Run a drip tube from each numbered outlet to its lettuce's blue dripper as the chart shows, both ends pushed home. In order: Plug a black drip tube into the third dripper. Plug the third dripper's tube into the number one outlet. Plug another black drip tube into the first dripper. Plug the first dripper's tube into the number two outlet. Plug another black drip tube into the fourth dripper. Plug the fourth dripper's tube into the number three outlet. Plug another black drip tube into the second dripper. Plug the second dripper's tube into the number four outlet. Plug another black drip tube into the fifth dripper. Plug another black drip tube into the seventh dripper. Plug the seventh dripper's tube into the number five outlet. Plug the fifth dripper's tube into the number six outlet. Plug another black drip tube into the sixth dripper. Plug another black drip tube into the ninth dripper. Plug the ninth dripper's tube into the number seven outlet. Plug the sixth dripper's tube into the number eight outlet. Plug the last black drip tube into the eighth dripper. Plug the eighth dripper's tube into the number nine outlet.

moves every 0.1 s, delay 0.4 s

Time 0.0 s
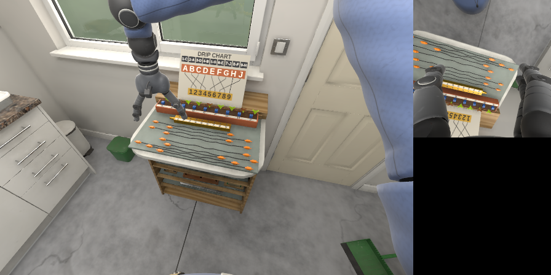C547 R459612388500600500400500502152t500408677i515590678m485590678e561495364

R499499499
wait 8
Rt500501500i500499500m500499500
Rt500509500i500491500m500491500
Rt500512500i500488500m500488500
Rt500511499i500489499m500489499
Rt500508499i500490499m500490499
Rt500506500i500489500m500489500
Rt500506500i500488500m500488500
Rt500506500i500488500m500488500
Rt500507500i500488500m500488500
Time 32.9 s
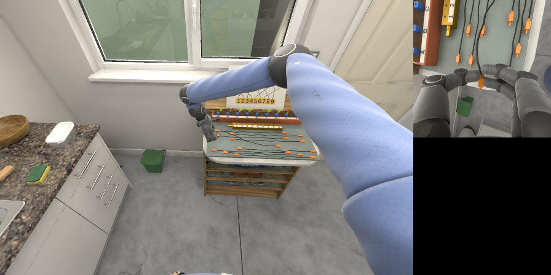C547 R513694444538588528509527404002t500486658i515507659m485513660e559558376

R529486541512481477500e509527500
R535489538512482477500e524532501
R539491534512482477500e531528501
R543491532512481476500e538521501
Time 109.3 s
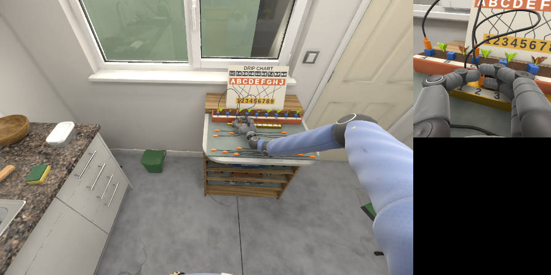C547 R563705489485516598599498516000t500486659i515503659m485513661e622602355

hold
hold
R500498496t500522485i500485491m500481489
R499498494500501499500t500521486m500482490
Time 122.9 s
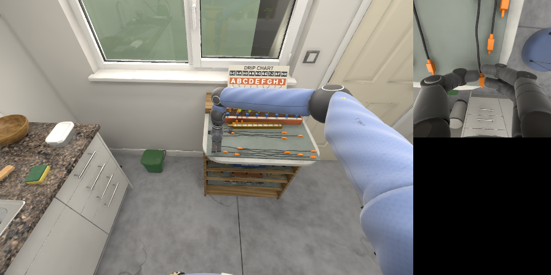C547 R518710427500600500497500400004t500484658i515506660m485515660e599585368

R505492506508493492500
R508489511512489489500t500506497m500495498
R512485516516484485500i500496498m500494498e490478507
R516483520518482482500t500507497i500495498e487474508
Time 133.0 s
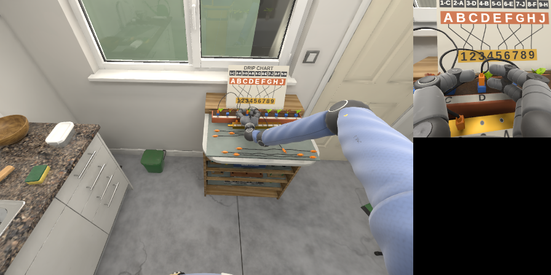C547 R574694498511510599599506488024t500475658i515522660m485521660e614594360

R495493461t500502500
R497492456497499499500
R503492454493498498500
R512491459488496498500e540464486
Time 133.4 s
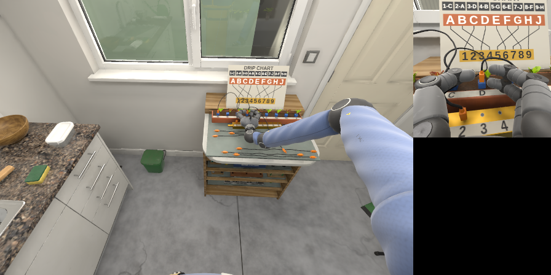C547 R574693493511510599599506488023t500475659i515521660m485521660e616591360

R521492463482495497500e554457475
R526492467478494497500e561457466
R527492471476493497500
R528493473474492497500
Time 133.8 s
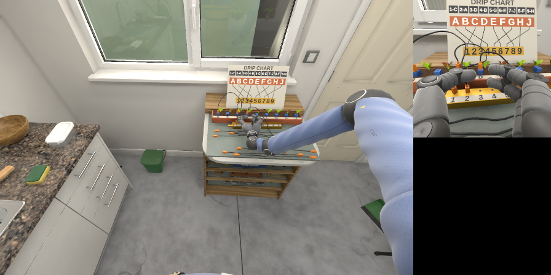C547 R574691475510515598599504489021t500477659i515521660m485521660e624582358

R530494472472492496500
R534496470469492496500
R536496469467492496500e525477476
R539497468466491495500e522494478
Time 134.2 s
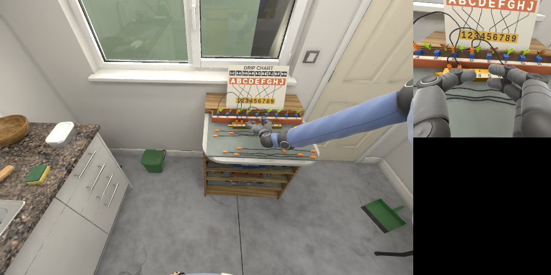C547 R583689461504542591600498497021t500477659i515521660m485521660e647564347

R540500466466491495500e509495490
R539502466466492495500
R535500471468492495500
R530501474471493496500
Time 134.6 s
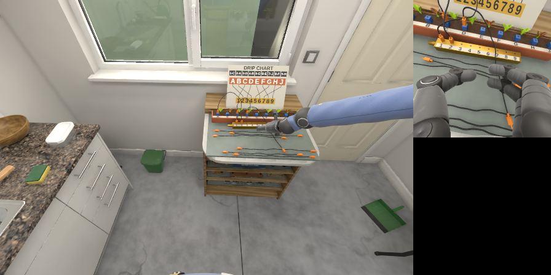C547 R597690448498575566599494511021t500477659i515521660m485521660e661550335

R523501479477495496500
R516501485484497497500
R508499492491498498500
R503498496
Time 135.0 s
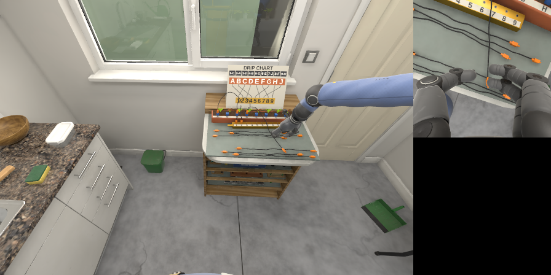C547 R613691434497597526596496527021t500477659i515521660m485521660e661545334

R500498498
hold
hold
R498505500
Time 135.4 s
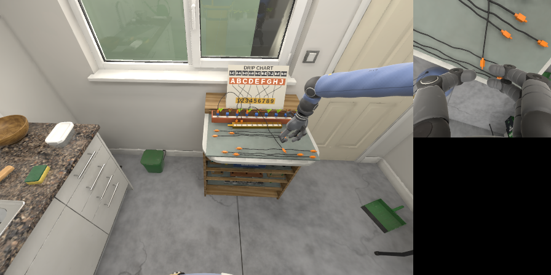C547 R621692426499600502595500533021t500477659i515521660m485521660e655543339

R497515501502501501500
R496528502504500502500
R497539503506500502500
R497541502506500502500
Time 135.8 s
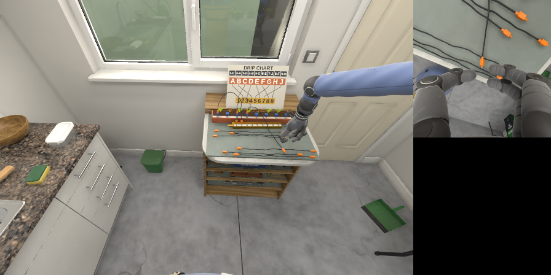C547 R622692426500600501594500533021t500477659i515521660m485521660e654543340

R497534500
R498522500
R498512499
R499504499
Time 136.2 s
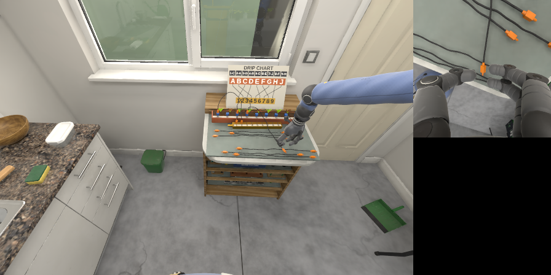C547 R620704428498600506595500533021t500477659i515521660m485521660e654551341

R499500499
R499498499501500500500
R499498499
hold
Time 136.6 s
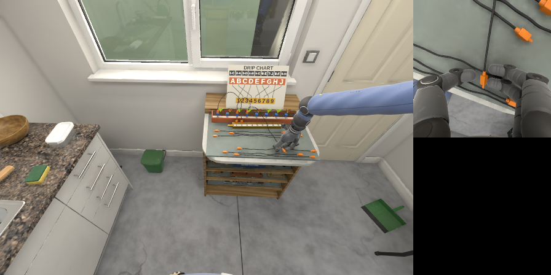C547 R620716428497600508595501533021t500477659i515521660m485521660e653558342

Rt500502500i500498500m500498500
Rt500505500i500495500m500495500
R499499500m500495500
Rt500504500i500495500m500495500
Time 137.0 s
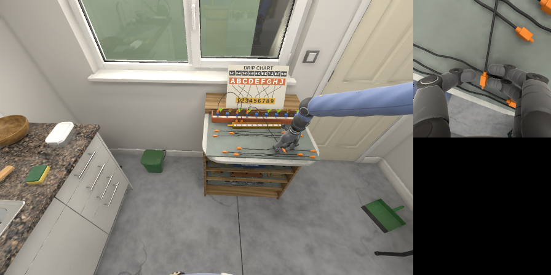C547 R620716428496600509595500533021t500477659i515521660m485521660e653559342

Rt500503500i500495500m500495500
Rt500503500i500495500m500495500
Rt500499500i500495500m500500499
Ri500495500
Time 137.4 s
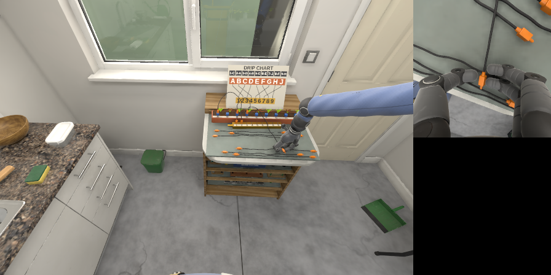C547 R620716428497600509595500533014t500481659i515517660m485517660e653559342

Rt500499499i500494499m500501499
R499497499i500494499
R499494499i500494500
R499489499i500495500
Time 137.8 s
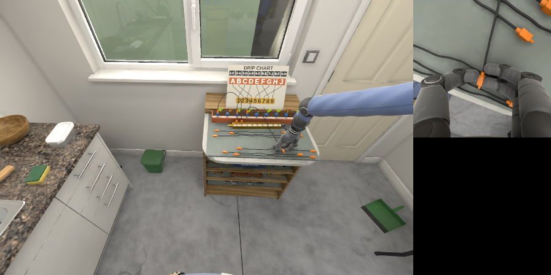C547 R620716429496600509595500533008t500482659i515513661m485514661e653559342

R499484499t500504499i500499499m500498500
R498483499t500506498i500498497m500496499
R499485499i500498497
R499490499t500505498i500497498m500496498
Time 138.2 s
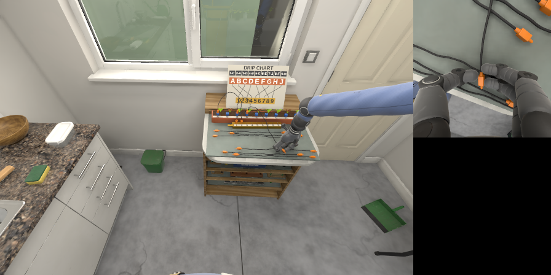C547 R620715428497600509595500533007t500481659i515507661m485515660e653559341

R499494499t500505498m500495498
Ri500496498
Rt500505498
hold
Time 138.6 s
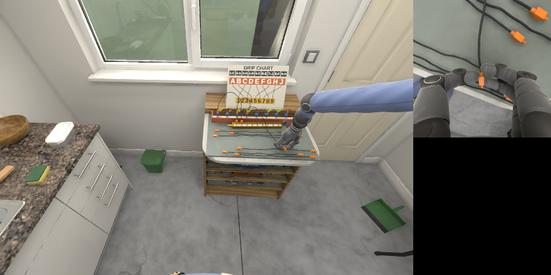C547 R620710429497600509595500533005t500483658i515506660m485515660e655555340

hold
R495496503504501501500m500494497
R489495508508501502500t500506497i500495497
R480492514515501504500e513504487
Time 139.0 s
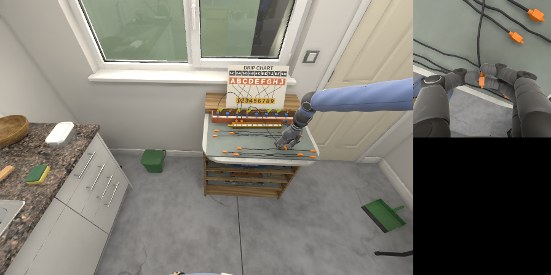C547 R620709428497600509595500533004t500484658i515506660m485515661e655554340

R473489521522502506500m500493497
R466486528529503508500t500507497i500494497
R462485532533503509500t500508496i500493496m500492496
R461485532534503509500t500509496i500493496m500491495
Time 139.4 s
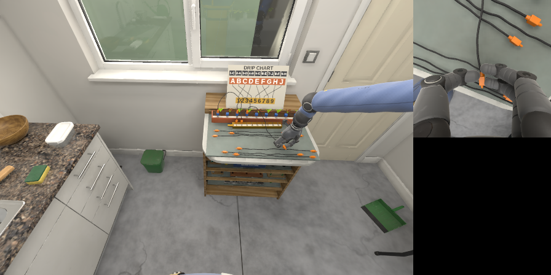C547 R618708430495599515595500532004t500484658i515506660m485515661e657555338

R462486532533503510500i500492496m500490495
R466488528530503509500e497539497
R470489525527503508500t500509495e488533507
R472490524525502507500e473523525
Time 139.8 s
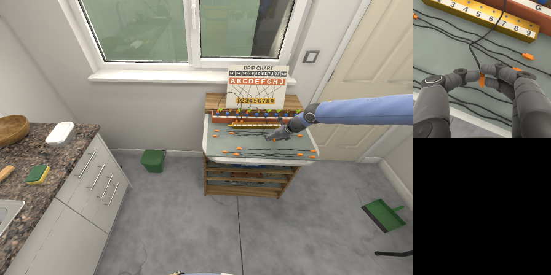C547 R604703443487586550596498528003t500485658i515505660m485515661e665560330

R470493528524502507500e458521538
R468494536524502506500e446529543
R470499540519502505500e446536537
R475504541513501503500e453537527
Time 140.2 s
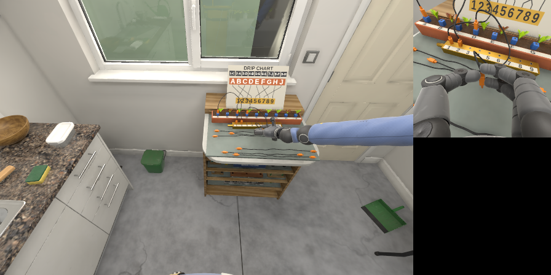C547 R589698457481556581597499523002t500485658i515505660m485515661e664574330

R482507536507501502500e462532519
R487507529
R492505520
R495504511501500499500
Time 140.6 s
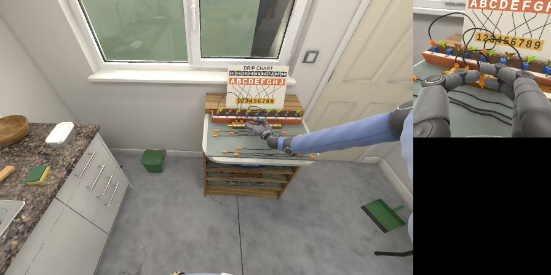C547 R577696472480528594598501521002t500485658i515505660m485515661e645583345

R497502504
hold
hold
R499498500500500500500
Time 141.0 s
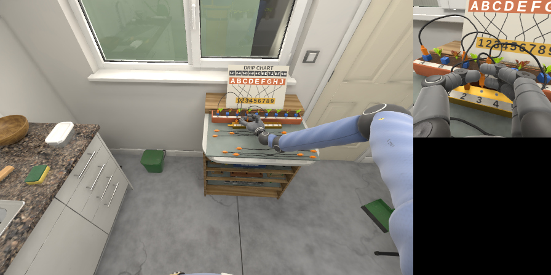C547 R571699486480522595598502520002t500485658i515505660m485515661e633591351

R499499499t500510495i500492495m500489495
R500501497t500515491i500488492m500485492
R500505494501500499500t500516491i500487492m500484492
R500506495
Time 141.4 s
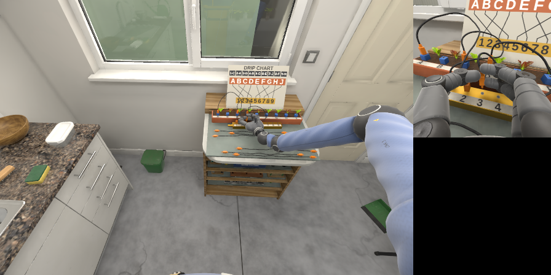C547 R571700487480522596598501520002t500485658i515505660m485515661e632592352

R499506498500500499500t500516490m500484491
R499504500i500487491
R499503499
R499502499
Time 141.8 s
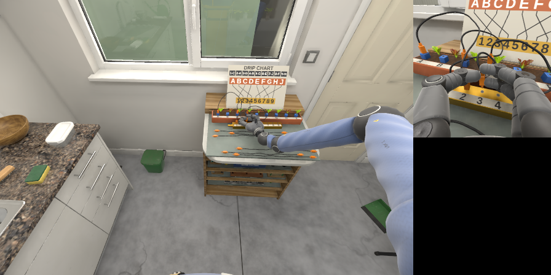C547 R571701486480521596598501520001t500486658i515504660m485515661e632593351

hold
hold
Rt500515491i500488492m500485492
R500501498t500512494i500490494m500487494
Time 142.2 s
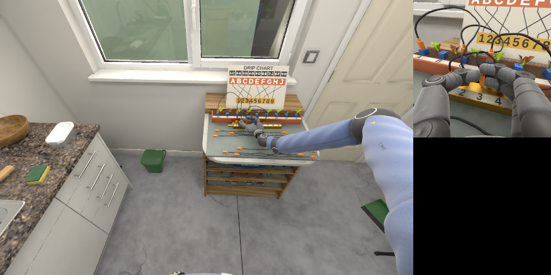C547 R571703486480521596598500520001t500486658i515504660m485515661e631595351

R501501496t500510495i500492495m500489495
R502501495t500509496i500493496m500490496
R502501494t500508496m500491495
R502502494t500507496i500494496m500491495
R502502495m500492495
